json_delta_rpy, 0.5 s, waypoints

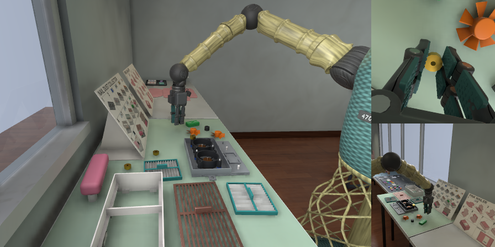R 715 -466 60, 0 -1 -100, -41 91 -1, 21. Base. Camera 797 507 426, -12 -92 -36, -99 11 4

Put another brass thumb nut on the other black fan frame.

{"arm": {"position": {"x": -11.7, "y": 65.4, "z": 11.8}, "rotation": {"roll": 0.1, "pitch": 0.2, "yaw": 38.4}, "grip": 0.16}}
